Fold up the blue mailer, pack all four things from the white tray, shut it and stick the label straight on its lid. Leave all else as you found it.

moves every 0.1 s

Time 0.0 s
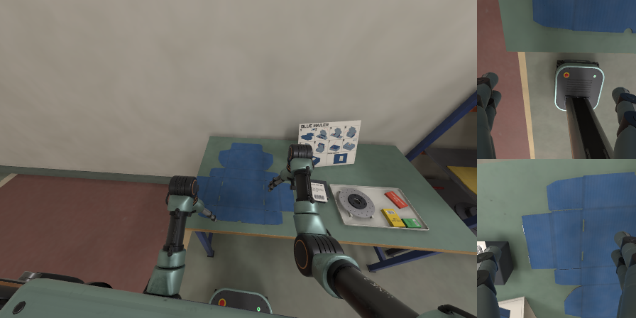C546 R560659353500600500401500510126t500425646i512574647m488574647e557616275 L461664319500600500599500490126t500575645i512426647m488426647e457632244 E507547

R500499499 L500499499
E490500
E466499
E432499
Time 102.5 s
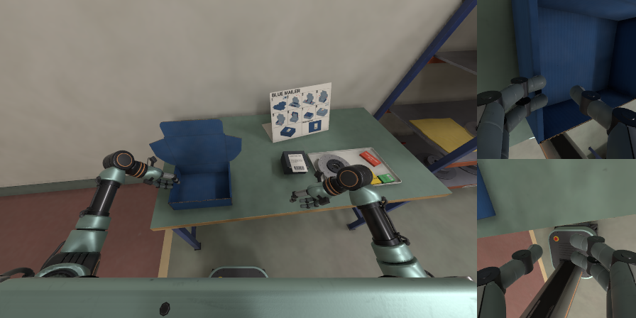C551 R565651316458591507590542494032t500475645i512524647m488524646e608619238 L430658339549586514587451503026t500524645i512480645m488483644e405617252 E500552

Lm500489504
Li500494502m500488504
L501507499i500493502m500487504
L501508499m500486505
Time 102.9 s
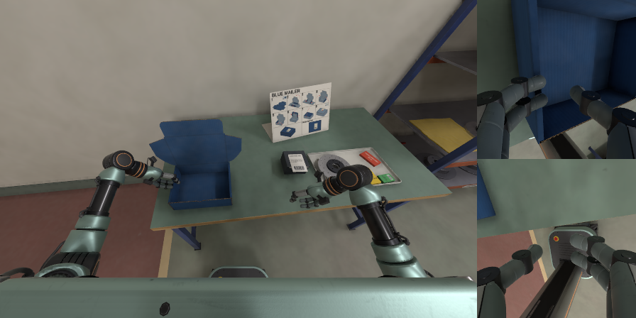C551 R565651316458591507590542494032t500475645i512524647m488524646e607619238 L430658339549586514587450503026t500524645i512480646m488482645e405617253 E500552

L501510499i500492502m500485505
L501511499m500483505
L501512499i500491502m500482505
Lm500481505
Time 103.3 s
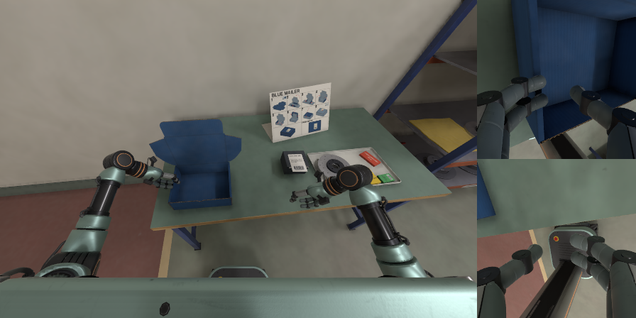C551 R565651317458591507590542494032t500475645i512524647m488524646e607619239 L430658340548586514587451503026t500524645i512480646m488483644e405617253 E500552

Li500490503m500479506
Li500489503m500478506
R499499501 L501510499i500488503m500476506
R499494501e500494500 L501506499i500488503m500475506e503497497
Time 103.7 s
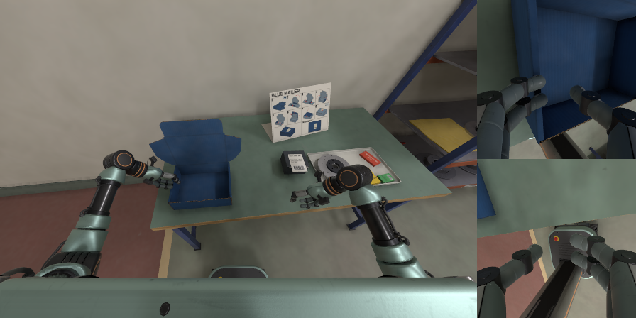C551 R565651317458591507590542494032t500475645i512524647m488524646e607619239 L430658340548586514587451503027t500524645i512479646m488482645e405617253 E500552

R499485501e500486500 L501498499i500488503m500475506e503489497
R499478501e501479501 L500489499i500489502m500475504e502482497
R499475500e501478501 L499481499e500479498
R499477498e501478500 L499479498i500505498m500488500e500479499
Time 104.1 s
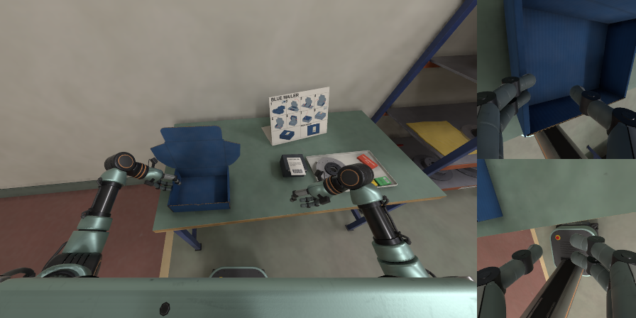C551 R565650316458591507591542494032t500475645i512524647m488524646e608619238 L431660339549586514587450503044t500524645i512468649m488459650e406618251 E500552

R500482498e498480499 L500482498i500508498m500508498e501480500
R501491498e497488499 L500490498i500508498m500517497e502488500
Li500505499m500517497
Lm500511498
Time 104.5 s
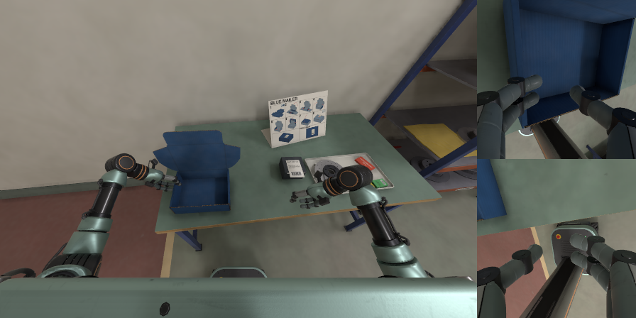C551 R565651316458591506590542494032t500475645i512524647m488524646e608619238 L431661339549586514587450503033t500524645i512476647m488473647e406617251 E500552

hold
L500498500
hold
Rt500495502i500505502m500505502
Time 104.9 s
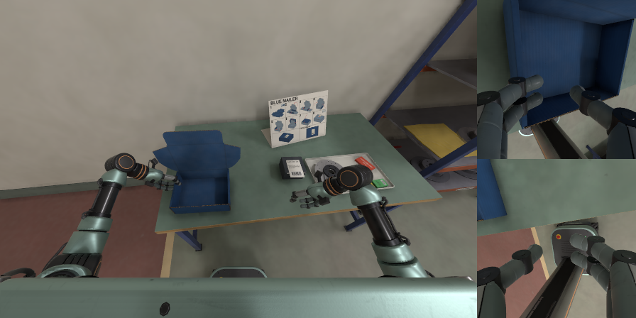C551 R565651316458591506590542494032t500475645i512524647m488524647e608619237 L431661339549586514586450503031t500524645i512477646m488476647e406617251 E500552

R500499499t500480505i500520504m500518504
R500499499t500465504i500535503m500536503
Rt500460499i500538499m500540499
Rt500470496i500533496
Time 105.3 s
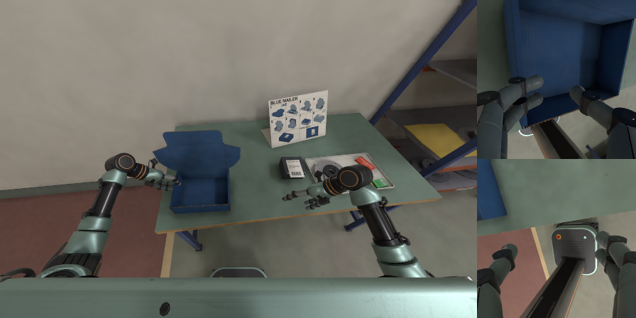C551 R565651316458591506590542494105t500438649i512559650m488561650e608619237 L431661339549586514586450503031t500524645i512477646m488476647e406617251 E500552

Rt500483496m500519496
Rt500490497
Rt500494498
Rt500497499
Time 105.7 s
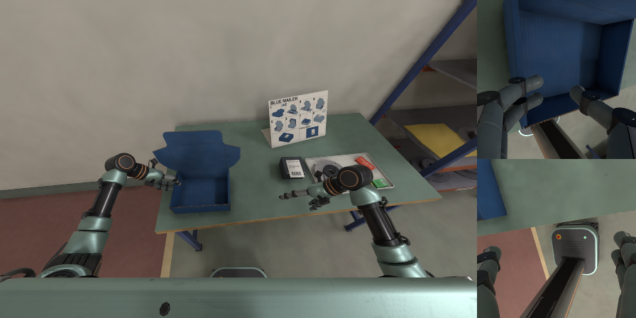C551 R565651316458591507590542494126t500425646i512573647m488574647e608619237 L431661339549586514586450503031t500524645i512477646m488476647e406617251 E500552

R509503500499504498500t500508500i500493500m500493500 L498500485t500507500i500493500m500494500
R528510502496511492500t500513500i500489500m500488500 L495500456
R541514502495516489500t500512500i500489500 L493499436m500494500
R542514501495517489500t500509499i500490499m500490499 L494498434500500500500
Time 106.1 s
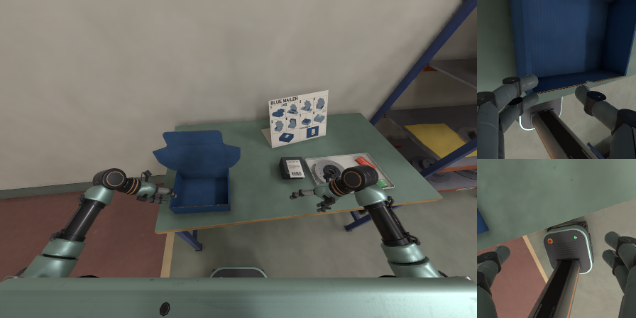C551 R578656317470595507592531476108t500437646i512562647m488562647e613615237 L429661320549586514587451503043t500531645i512470647m488471647e395612235 E500552

R538514501495515489500t500507499i500490499m500490499 L495499441
R535513503495514490500t500506500i500490500m500489500 L496503450
R534512504496514491500t500506500i500496500m500495500 L497508454499500500500
R532512504496513491500t500507500i500495500m500495500 L497510456499499500500
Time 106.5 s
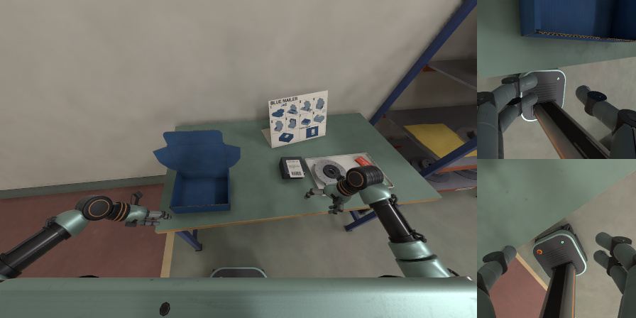C551 R593661319485599505588516455091t500445645i512553647m488552647e616613238 L428663299548587514587451504045t500531645i512470647m488470647e376586221 E500552

R529511502496511492500t500503500i500500499m500499500 L499515464498499501500
R526510501497510492500t500502501i500494500m500494500 L500525475498499502500
R524508501497510493500t500500501i500498500m500498500 L501530484498498502500
R524508501497510493500t500503500i500498500 L501532485497498503500
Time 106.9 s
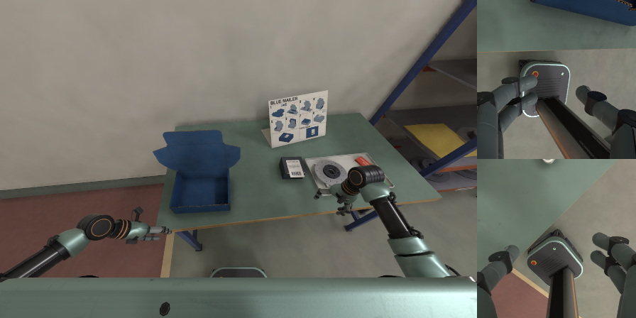C551 R605666320496600502581504441084t500447646i512549647m488548647e616613240 L428674289546588513588453508045t500531645i512470647m488470647e377585215 E500552

R519506501498507494500t500509500i500493500m500494500 L502539480496497505500
R509503500t500502499i500498500m500498500 L502552472495497507500
Rt500508500i500493500m500493500 L503558462494497508500
R500499499500500500500t500498500i500503500m500503500 L503556456494498508500
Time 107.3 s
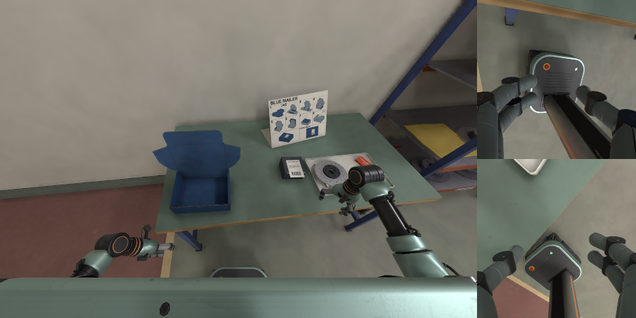C551 R608667320500600500578500438075t500453646i512545647m488545647e615613241 L428694278538592508591461514045t500531645i512470647m488470647e396604203 E500552

Rt500498500 L502553450494499508500
R500499499 L502548447494499508500
L502542442494500509500
L502537438494501509500
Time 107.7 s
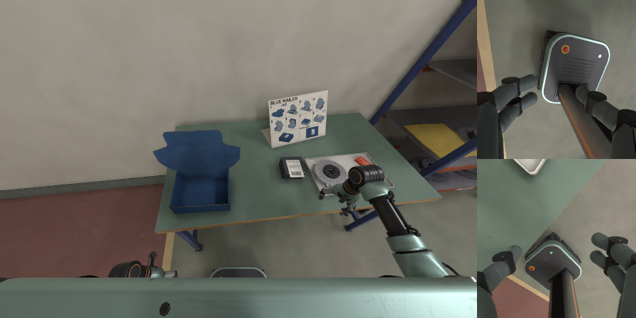C551 R608667321500600500578500438080t500451646i512548647m488548647e615613241 L429717252525597499595475518045t500531645i512470647m488470647e413610192 E500552

L503531435494502509500
L503525432494503508500
L503518430494504508500
L504511428494505508500
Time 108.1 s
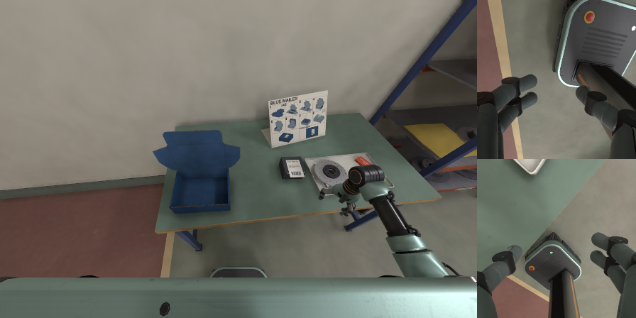C551 R608667321500600500578500438080t500451646i512548647m488548647e615613242 L431727222513598489598488515045t500531645i512470647m488470647e424607182 E500552

L506503429495506507500
L506497427494507506500
L506490430494507505500
L508484429494507505500
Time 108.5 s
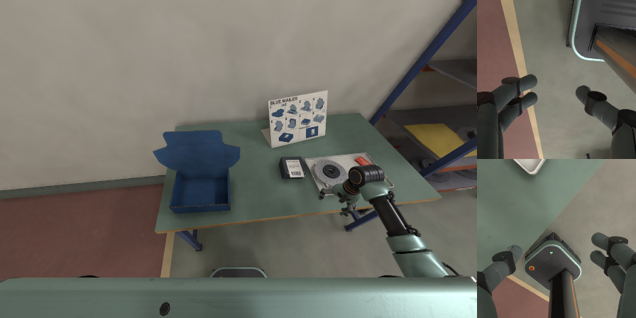C551 R608667321500600500578500438080t500451646i512548647m488548647e615613242 L434725191503598479600498505045t500531645i512470647m488470647e432598171 E500552

L507485446495506504500
L503492475
hold
L499500500
